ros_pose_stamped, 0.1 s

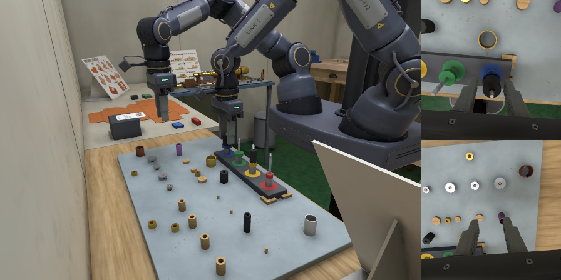R 574 -148 967, 0 0 -100, 1 -100 0, 35. L 405 -72 888, 0 0 -100, 0 -100 0, 38. Base. Camera 756 577 1174, -39 -85 -37, -90 43 -3
right_pose: {position: {x: 0.5742, y: -0.1480, z: 0.9671}, orientation: {x: 1.000, y: 0.004, z: 0.000, w: 0.000}}
right_gripper: {position: 0.0349}
left_pose: {position: {x: 0.4049, y: -0.0722, z: 0.8877}, orientation: {x: -1.000, y: -0.001, z: 0.000, w: 0.001}}
left_gripper: {position: 0.0384}
base: {forward: 0.0000, left: 0.0000, turn_left: 0.000}

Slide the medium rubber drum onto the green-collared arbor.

right_pose: {position: {x: 0.5740, y: -0.1481, z: 0.9672}, orientation: {x: 1.000, y: 0.004, z: 0.000, w: 0.001}}
left_pose: {position: {x: 0.4054, y: -0.0721, z: 0.9090}, orientation: {x: -1.000, y: -0.001, z: 0.001, w: 0.000}}
base: {forward: 0.0001, left: -0.0002, turn_left: 0.000}
